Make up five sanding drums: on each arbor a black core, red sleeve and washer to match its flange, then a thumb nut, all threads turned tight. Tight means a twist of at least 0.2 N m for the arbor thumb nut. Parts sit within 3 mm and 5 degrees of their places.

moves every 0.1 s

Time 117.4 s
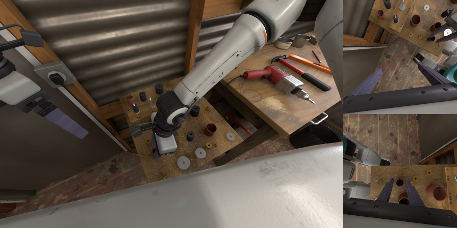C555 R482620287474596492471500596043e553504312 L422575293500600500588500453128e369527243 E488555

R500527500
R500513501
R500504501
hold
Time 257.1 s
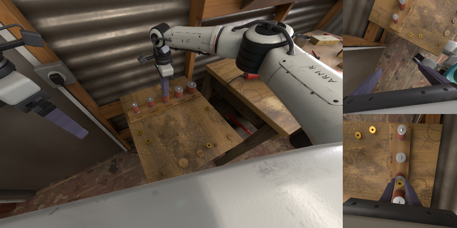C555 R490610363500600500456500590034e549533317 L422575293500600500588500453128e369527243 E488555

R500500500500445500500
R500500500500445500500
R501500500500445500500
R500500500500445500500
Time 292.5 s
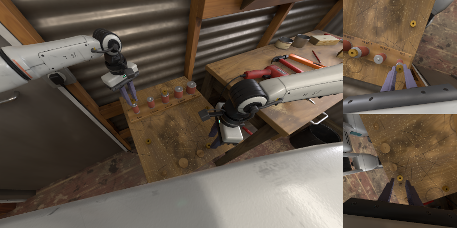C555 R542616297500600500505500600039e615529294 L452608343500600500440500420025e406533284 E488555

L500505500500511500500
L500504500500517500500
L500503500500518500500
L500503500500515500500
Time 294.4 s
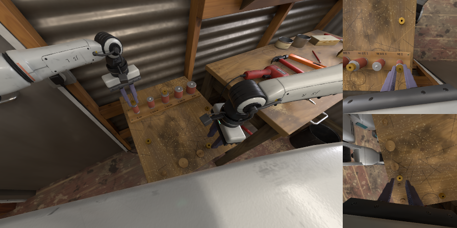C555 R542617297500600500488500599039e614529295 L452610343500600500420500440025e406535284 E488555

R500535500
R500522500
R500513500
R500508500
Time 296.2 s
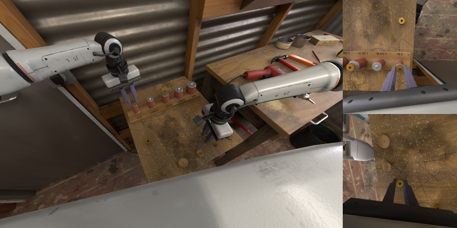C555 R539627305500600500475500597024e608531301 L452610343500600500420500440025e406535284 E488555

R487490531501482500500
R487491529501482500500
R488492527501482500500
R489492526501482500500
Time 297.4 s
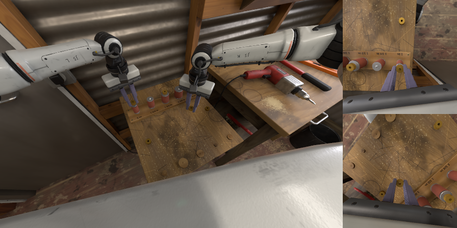C555 R524616339500600500412500547024e589526311 L452610343500600500420500440025e406535284 E488555

R489492524501482501500
R490492526500482500500
R489492526500482499500
R488492527501482500500
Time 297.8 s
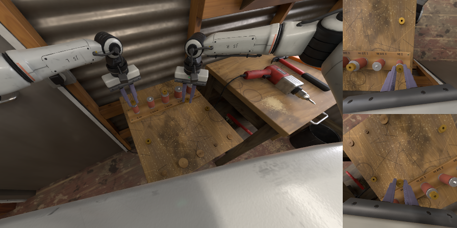C555 R519612351500600500402500518024e581527314 L452610343500600500420500440025e406535284 E488555

R488491528501481500500
R487491530501481500500
R486491531501482500500
R486491530501485500500
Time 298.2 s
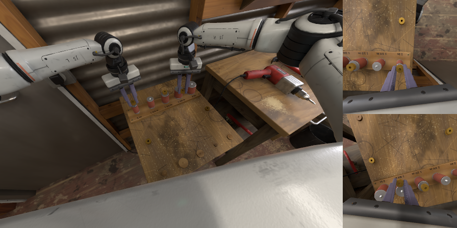C555 R513608364500600500400500490024e570528317 L452610343500600500420500440025e406535284 E488555

R488493527501488500500
R492498518501492500500
R497502509501496500500
R499503504
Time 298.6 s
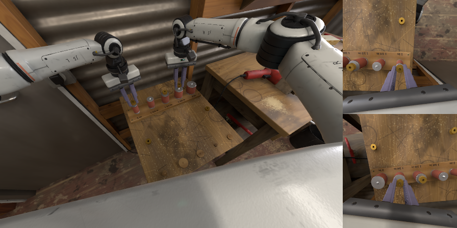C555 R510607372500600500403500477024e561530318 L452610343500600500420500440025e406535284 E488555

hold
R500500500
hold
hold
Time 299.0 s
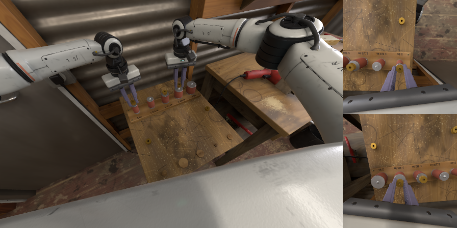C555 R510607372500600501403500477024e561530318 L452610343500600500420500440025e406535284 E488555

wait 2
R500501500
R500503500499499500500
R500505500499504500500
R500505500500512500500
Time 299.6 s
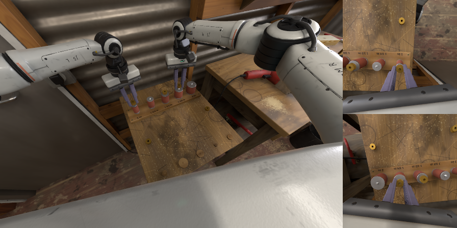C555 R510609372500600500402500482024e560531318 L452610343500600500420500440025e406535284 E488555

R500504500501517499500
R500504500500518500500
R500502500500514500500
R500501500500507500500
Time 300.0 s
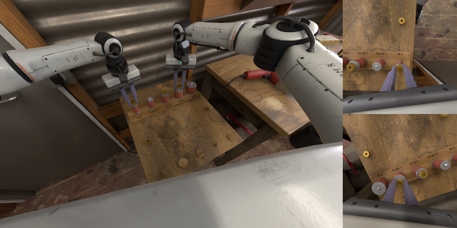C555 R510610372500600500400500504024e560531318 L452610343500600500420500440025e406535284 E488555

hold
hold
R500501500500522500500 L499500501500518500500
R500502500500545500500e498495500 L499500501500536500500
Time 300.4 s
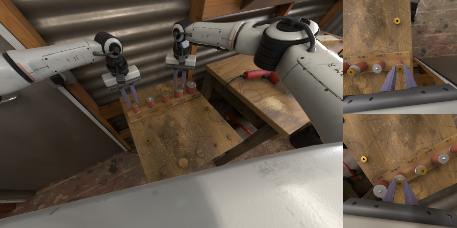C555 R510610373500600500404500527024e560531318 L452610343500600500410500456025e406535284 E488555

R500502500500553500500 L499500501500543500500
R500502500500553500500 L499500500500544500500
R500502500500553500500 L499500500500544500500
R500502500500553500500 L498500500500544500500
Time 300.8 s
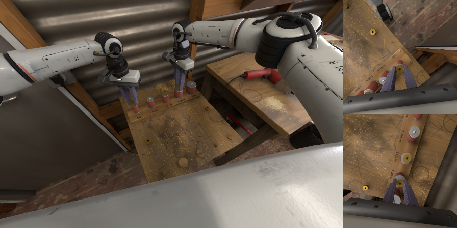C555 R510610372500600500453500588024e560529318 L452609343500600500402500519025e406535284 E488555

R500502500500553500500 L498500500500544500500
R500502500500553500500 L498500501500544500500
R500502500500553500500 L498500501500544500500
R500502500500553500500 L498500501500544500500
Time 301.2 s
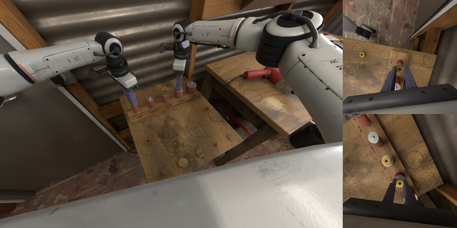C555 R510610372500600500520500598024e559529318 L452610343500600500428500570025e406535284 E488555

R500502500500553500500 L498500501500544500500
R500502500500553500500 L498500501500544500500
R500502500500553500500e496495501 L498500501500544500500
R500502500500553500500 L498500501500544500500
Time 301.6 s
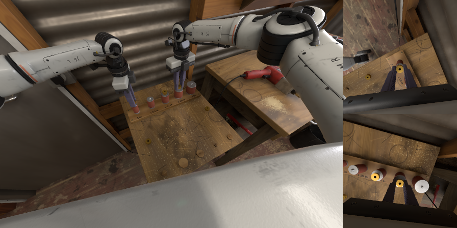C555 R510610372500600500589500545024e559527318 L452610343500600500494500600025e406536284 E488555

R500502500500553500500 L498500501500544500500
R500502500500553500500 L498500501500544500500
R500502500500553500500 L498500501500544501500
R500502500499553500500 L498500501500544501500
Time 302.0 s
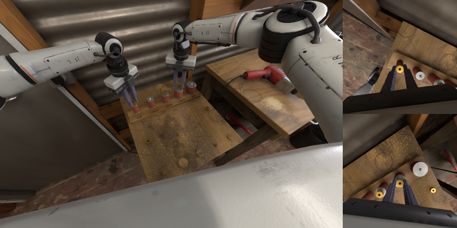C555 R510610372500600500597500478024e558526317 L452610343500600500550500587025e406536284 E488555

R500502500499553500500 L498500501501544500500
R500502500500553499500 L498501501500544500500
R500502500500553499500 L498501501500544500500
R500502500500553500500e495494500 L498501501500544500500
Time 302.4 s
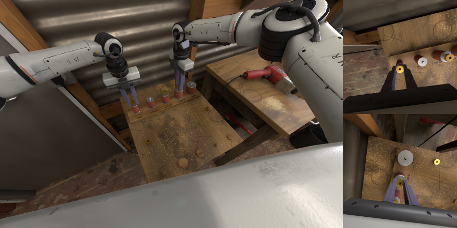C555 R510610373500600500543500410024e557525317 L452610343501600500595500531025e406537284 E488555

R500502500500554500500 L498501501501544501500
R500502500500554500500 L498501502501544500500
R500502500500553500500 L498501501500544500500
R500502500499549500510 L498501501500541501510e501495501
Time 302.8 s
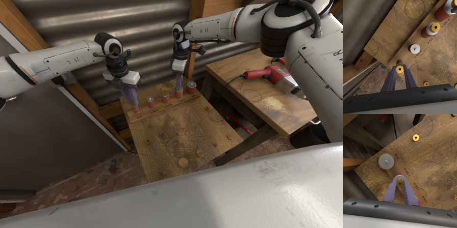C555 R510610373500600500466500406024e556522317 L452610343501600500594499466025e406537284 E488555

R500502500499531500500 L498501501500526501500
R500502500500511499500
hold
L500500500
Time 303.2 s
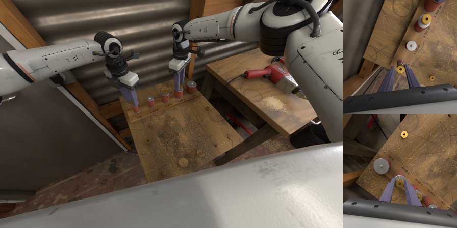C555 R510610372501600500449500414034e555521316 L452609343500600500588500453035e406535284 E488555

L501499500500501500500
hold
hold
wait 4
L500500499
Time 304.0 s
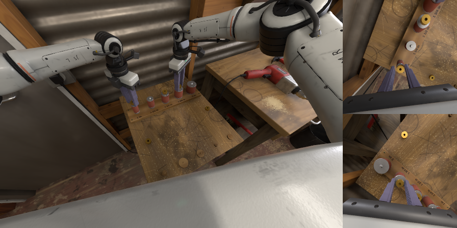C555 R510610372501600500449500414034e555521317 L452609343500600500588500452035e406535284 E488555

hold
hold
hold
R500500500500477501500 L500500500500476500500
R500500500500454501500 L500501500500453500500
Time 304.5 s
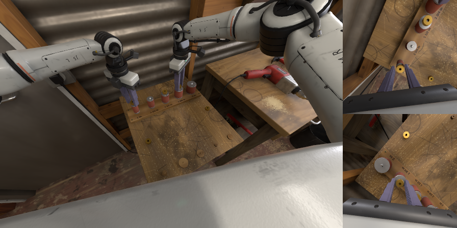C555 R510610372500600500453500412034e556522317 L452609343500600500590500455035e406535284 E488555

R500500500500446500500 L500501500500445500500
R500500500500446500500 L500500500500445500500
R500500500500445500500 L500500500500445500500
R500500500500445500500 L500500500500445500500
